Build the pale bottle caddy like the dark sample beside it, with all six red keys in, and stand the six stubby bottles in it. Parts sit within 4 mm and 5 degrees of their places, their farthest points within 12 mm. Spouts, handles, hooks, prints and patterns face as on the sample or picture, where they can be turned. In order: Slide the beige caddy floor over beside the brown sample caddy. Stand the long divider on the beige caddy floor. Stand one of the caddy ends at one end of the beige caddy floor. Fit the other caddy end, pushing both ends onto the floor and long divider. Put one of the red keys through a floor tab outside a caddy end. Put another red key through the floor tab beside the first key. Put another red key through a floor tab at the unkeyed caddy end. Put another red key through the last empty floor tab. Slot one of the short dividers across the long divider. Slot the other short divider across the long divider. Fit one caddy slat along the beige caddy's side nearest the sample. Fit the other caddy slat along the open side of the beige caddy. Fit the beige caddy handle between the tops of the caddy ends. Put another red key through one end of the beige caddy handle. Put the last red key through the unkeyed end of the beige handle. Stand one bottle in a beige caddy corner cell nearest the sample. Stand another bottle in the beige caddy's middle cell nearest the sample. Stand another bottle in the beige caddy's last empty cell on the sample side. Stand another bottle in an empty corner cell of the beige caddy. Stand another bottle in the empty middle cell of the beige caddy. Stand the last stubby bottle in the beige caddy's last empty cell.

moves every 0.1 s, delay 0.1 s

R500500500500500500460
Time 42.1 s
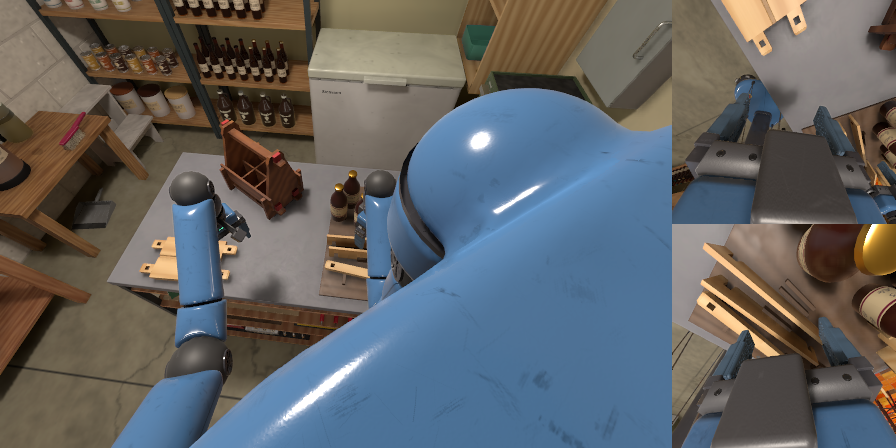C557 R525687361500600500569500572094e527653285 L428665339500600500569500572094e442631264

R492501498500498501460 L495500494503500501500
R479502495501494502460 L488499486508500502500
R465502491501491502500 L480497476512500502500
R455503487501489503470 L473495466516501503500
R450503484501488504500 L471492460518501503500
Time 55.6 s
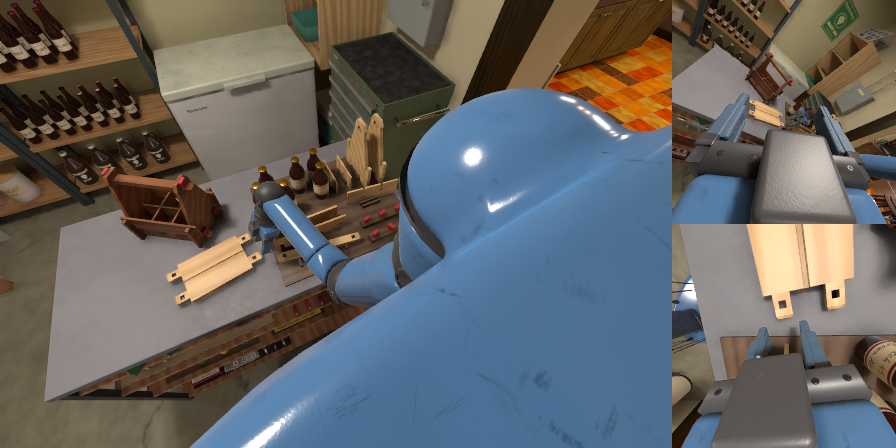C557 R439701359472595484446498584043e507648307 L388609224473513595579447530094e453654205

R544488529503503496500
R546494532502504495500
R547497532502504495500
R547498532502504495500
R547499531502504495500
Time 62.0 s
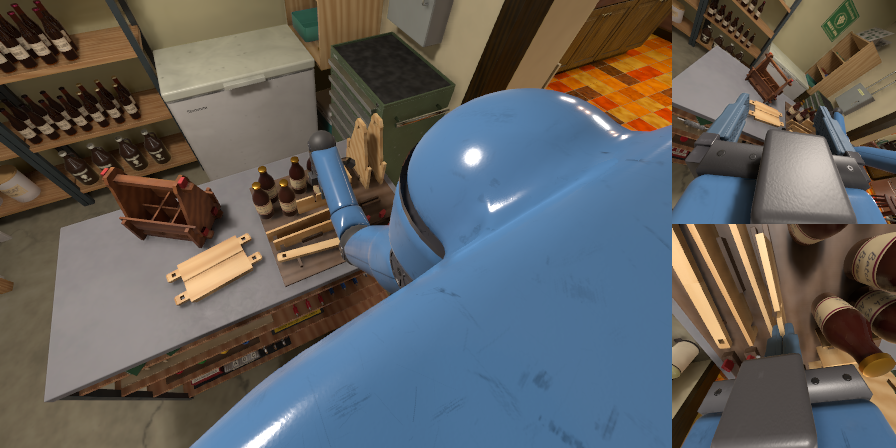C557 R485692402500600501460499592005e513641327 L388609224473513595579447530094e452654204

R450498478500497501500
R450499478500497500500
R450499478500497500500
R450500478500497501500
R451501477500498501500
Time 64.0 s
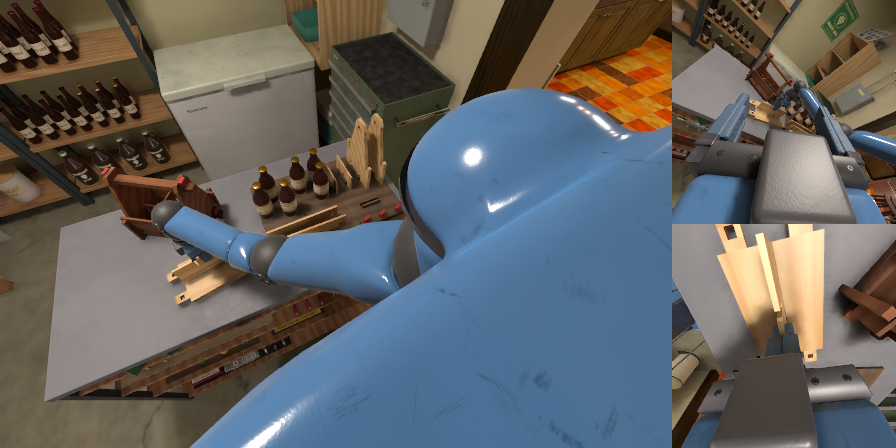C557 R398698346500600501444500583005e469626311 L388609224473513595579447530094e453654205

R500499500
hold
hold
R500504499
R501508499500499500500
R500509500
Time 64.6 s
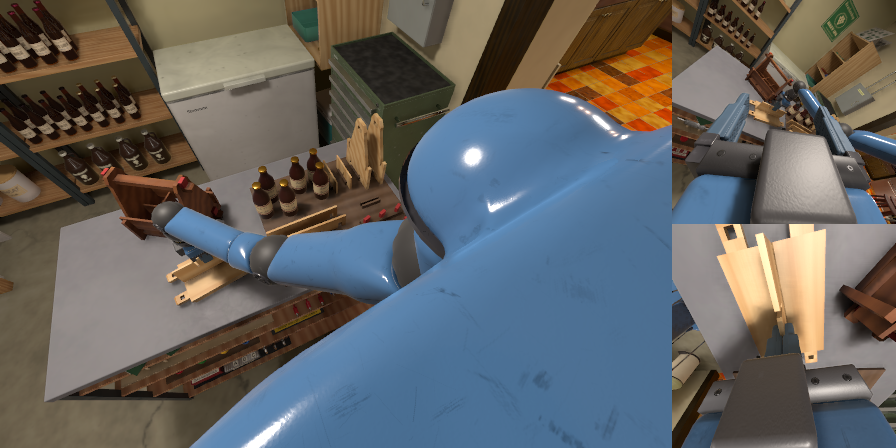C557 R398700346500600500444500583005e468626311 L388609224473513595579447530094e453654205

R500508500
R500504500
hold
hold
hold
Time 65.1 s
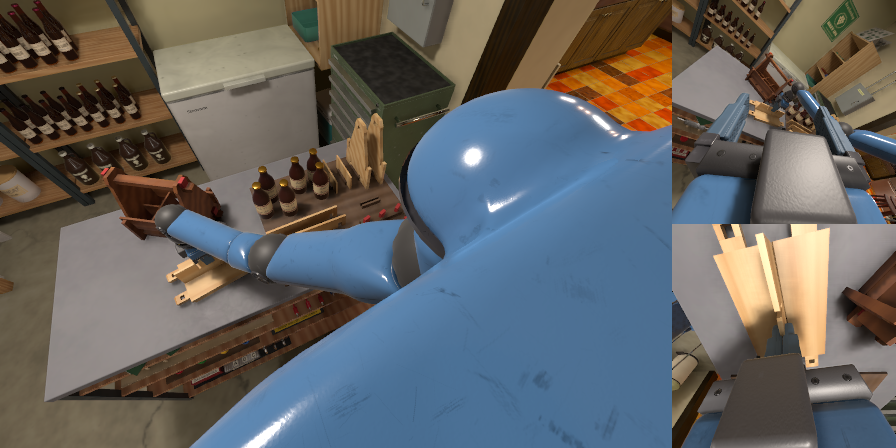C557 R398702346500600500444500583005e468625312 L388609224473513595579447530094e453654205

R500500500500500500515
hold
hold
hold
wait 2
R500498500
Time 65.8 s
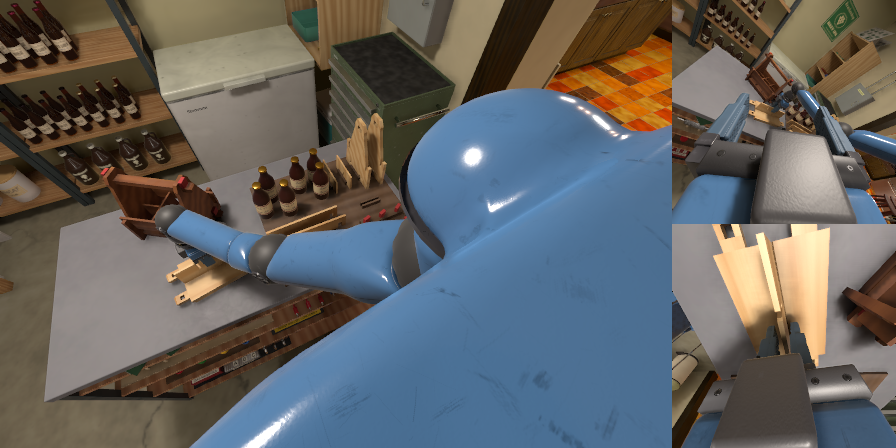C557 R398702346500600500444500583020e468625311 L388609224473513595579447530094e453654204

R501488500
R502479501
R506479504500502501500
R514484509500505502514
R525489517501510504500
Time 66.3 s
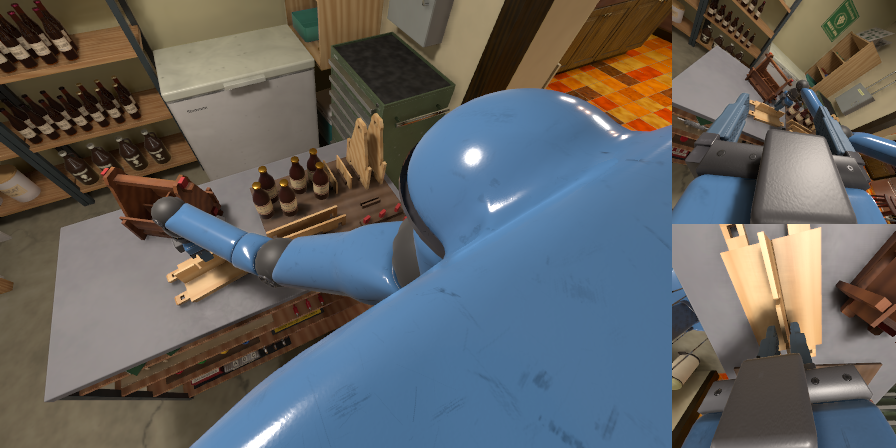C557 R400694347499600501445499584020e471628311 L388609224473513595579447530094e453653205

R535492523502513505500
R542494527502515506500
R544496528502516507500
R544497528502516507500
R543497527502515506500
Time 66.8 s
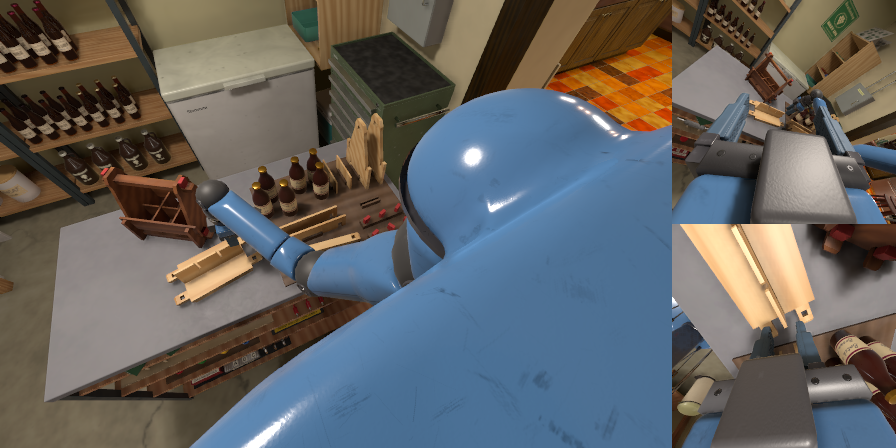C557 R420690361488599506470491595034e489640310 L388609224473513595579447530094e452654204

R543498527502516506500
R544498527502516507500
R544497528502516507500
R544497528502516506500
R544497527502516506500
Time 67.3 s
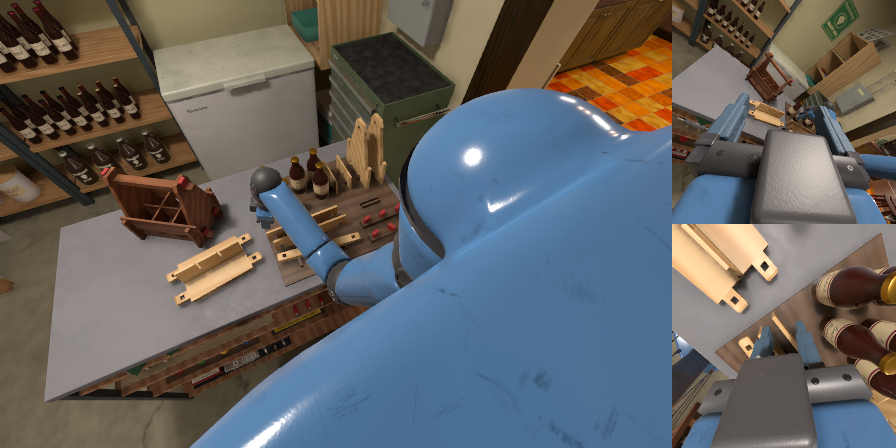C557 R445689376478596514502486599034e506647307 L388609224473513595579447530094e453654204

R545497527502516506500
R544496528502516506500
R544496528502516507500
R544497528502516507500
R545497528502516506500
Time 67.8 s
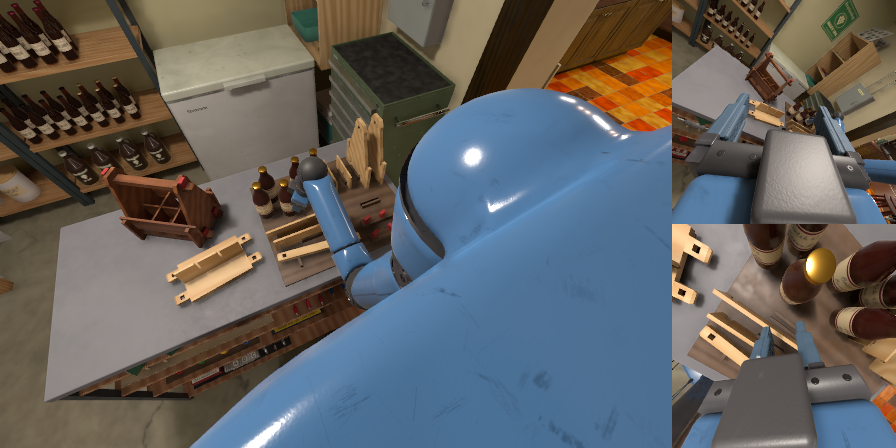C557 R469687392471592525534485593034e516650305 L388609224473513595579447530094e453653205

R545496528502516506500
R545497527502516506500
R545497528502516506500
R544497528502516506500
R545498529502517506500
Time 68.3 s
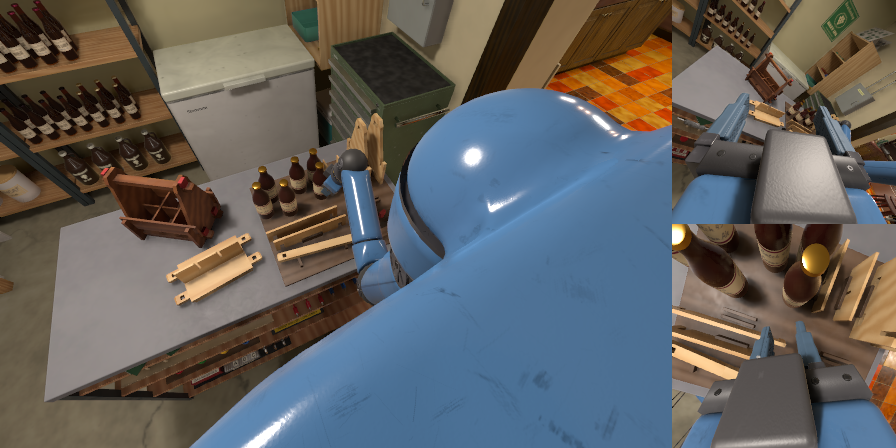C557 R494685407470588537562488578034e523650307 L388609224473513595579447530094e453654205

R545499529502517507500
R545499529502516507500
R544500529502516506500
R541501528502515506500
R536501525502514505500
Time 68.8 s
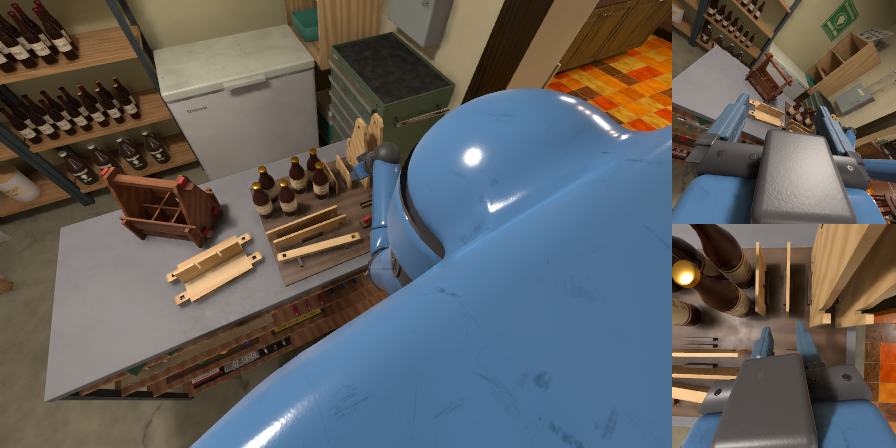C557 R519685423472583549584496555034e529648315 L388609224473513595579447530094e453654204

R527500519501511504500
R518500513501507503500
R510500507501504501500
hold
R501500500
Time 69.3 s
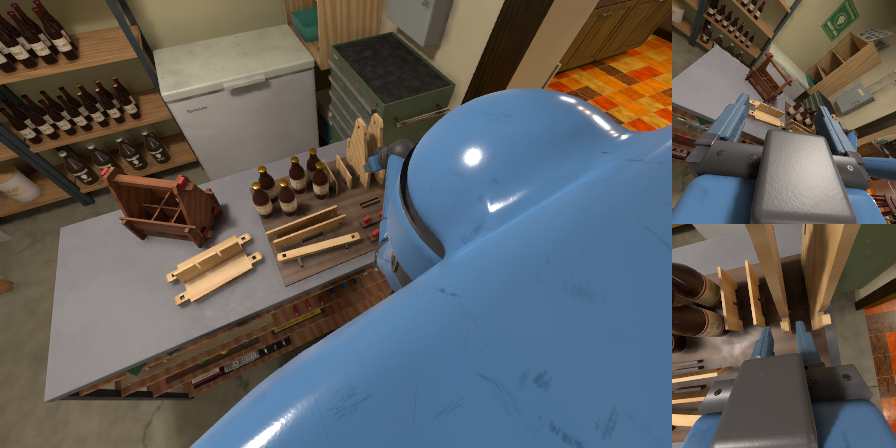C557 R530685431475580555591500541034e533645320 L388609224473513595579447530094e453654204

R500500500
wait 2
R498507505
R495513509
R494515511
R495515511
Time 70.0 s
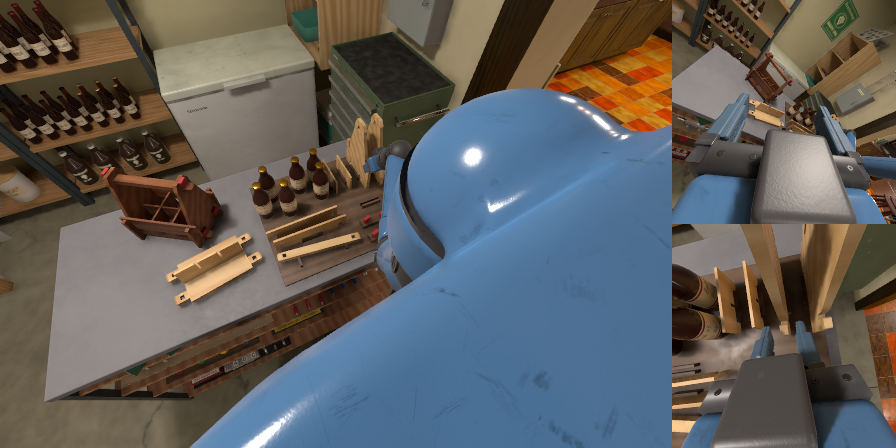C557 R529688434475580555591500541034e532644323 L388609224473513595579447530094e453654205

R495515511
R495515510
R496514510
R496515510
R495514510
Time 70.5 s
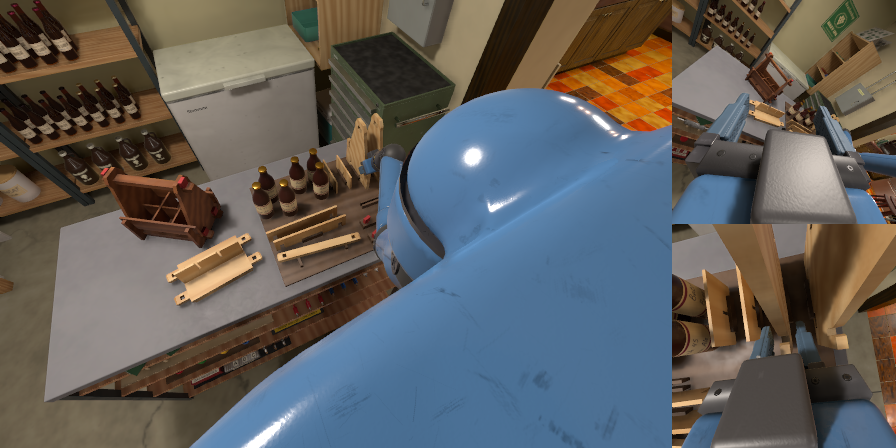C557 R526697440475580555591500542034e532641329 L388609224473513595579447530094e453654204

R496512508
R498507504
hold
R500499500
R500499500500500500466
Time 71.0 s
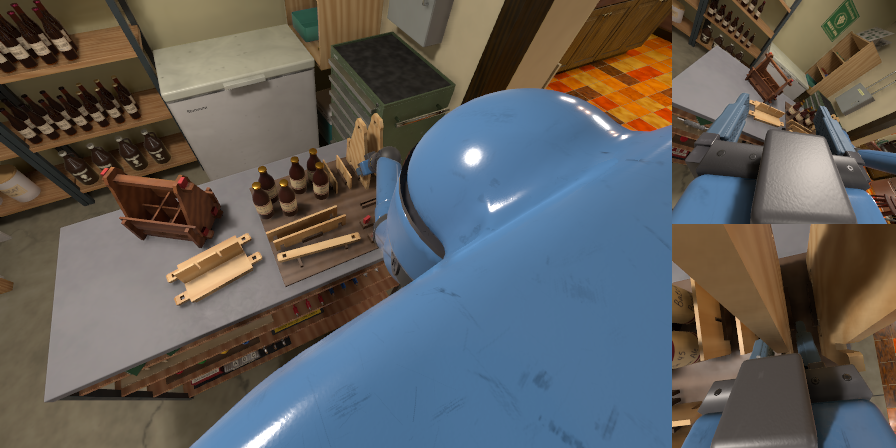C557 R525702443475580555591500542034e532638333 L388609224473513595579447530094e453653204

hold
hold
hold
hold
hold
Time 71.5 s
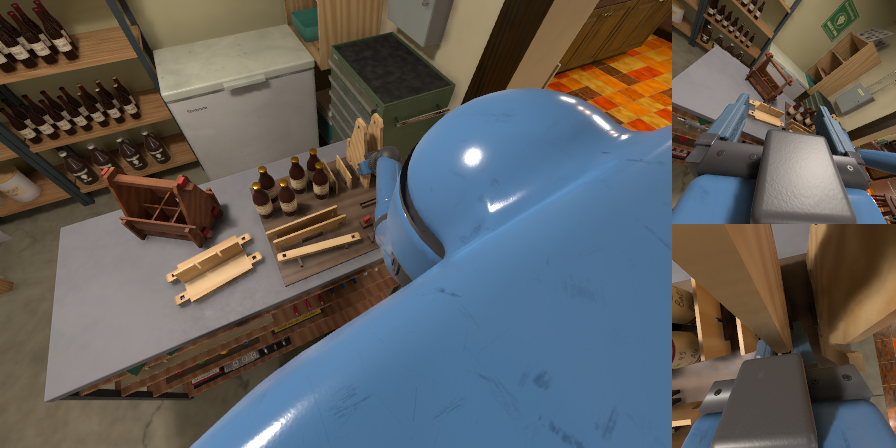C557 R524702443475580555591500542018e532638333 L388609224473513595579447530094e453654204

R500498499
R500492499
R500485500
R500482501
R500484500
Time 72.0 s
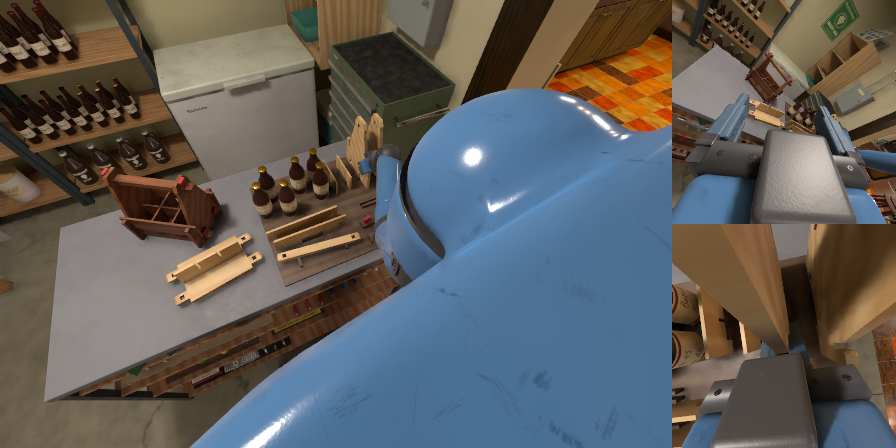C557 R524699443475580554591500541016e532638332 L388609224473513595579447530094e453653204

R501490499
hold
hold
hold
R494487495501500501500
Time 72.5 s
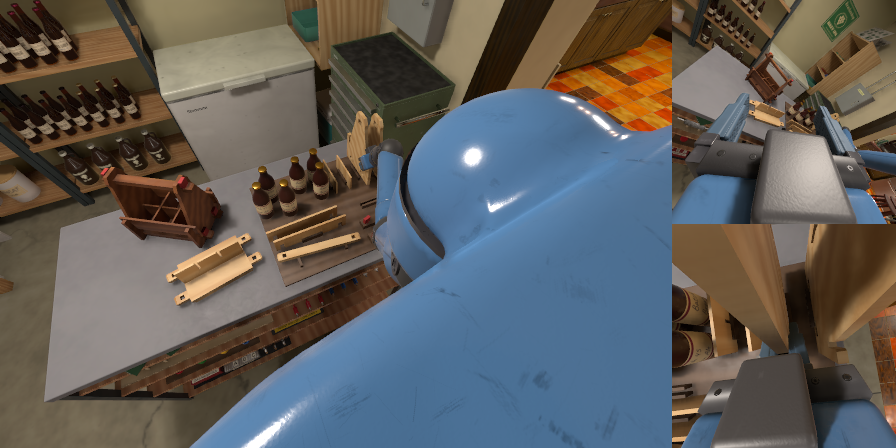C557 R525695443475580554591500541016e532639332 L388609224473513595579447530094e453654204

R488474490502500501500
R482465484503500501500
R477459480503500501500
R474457477
R472459476502500501500
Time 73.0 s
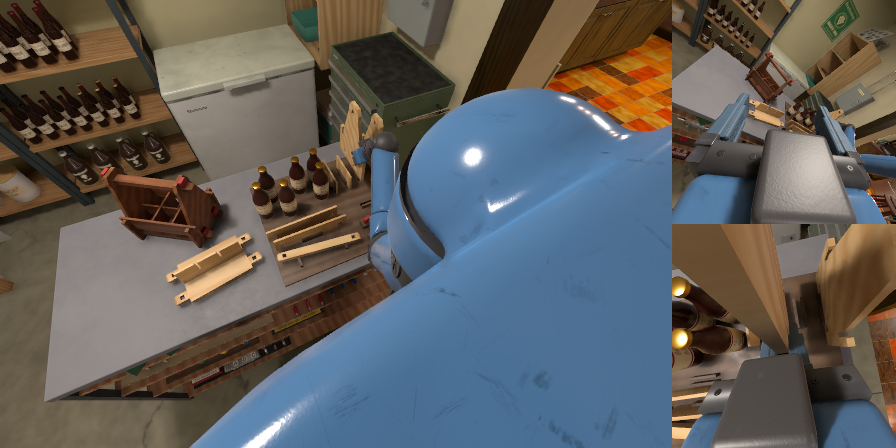C557 R516679435475578557591499541016e529644324 L388609224473513595579447530094e453654204

R470463476502499501500
R468466474502499501500
R465470472
R463474470501499500500
R461479468501498500500
